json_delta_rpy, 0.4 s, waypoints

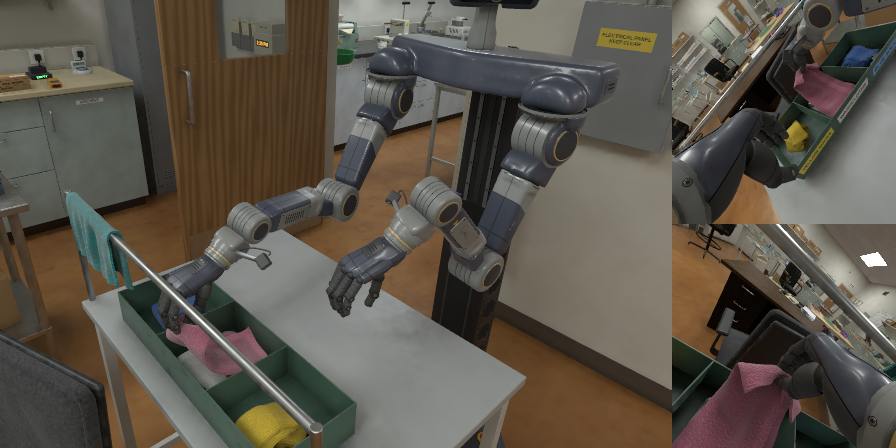R 748 -118 165, 32 0 -95, 95 0 32, 4, tips 11 40 124, 21 59 125, 4 59 126, -13 53 122, -27 54 109. L 518 116 244, 8 -4 -100, -90 42 -9, 43, tips 15 -18 124, 21 -76 125, 4 -76 125, -12 -76 122, -27 -78 109. Base. Camera 1069 623 794, -62 -63 -46, -73 68 4

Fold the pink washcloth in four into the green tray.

{"right": {"position": {"x": 2.8, "y": 0.1, "z": 2.0}, "rotation": {"roll": 0.0, "pitch": -0.3, "yaw": 0.0}, "grip": 0.00, "thumb": {"thumb_x": 6.3, "thumb_y": 20.5, "thumb_z": -8.1}, "index": {"index_x": 0.3, "index_y": -10.1, "index_z": -3.7}, "middle": {"middle_x": 0.2, "middle_y": -8.4, "middle_z": -3.5}, "ring": {"ring_x": 0.3, "ring_y": -1.5, "ring_z": -0.6}, "little": {"little_x": -0.1, "little_y": -0.1, "little_z": 0.0}}, "left": {"position": {"x": 0.7, "y": -0.2, "z": -0.2}, "rotation": {"roll": -0.1, "pitch": -0.1, "yaw": 0.1}, "grip": 0.44, "thumb": {"thumb_x": 0.1, "thumb_y": 0.2, "thumb_z": 0.0}, "index": {"index_x": 0.0, "index_y": -0.1, "index_z": 0.0}, "ring": {"ring_x": 0.0, "ring_y": -0.1, "ring_z": 0.0}, "little": {"little_x": -0.1, "little_y": -0.1, "little_z": 0.0}}, "base": {"forward": -0.4, "left": 0.0, "turn_left": 0.0}}
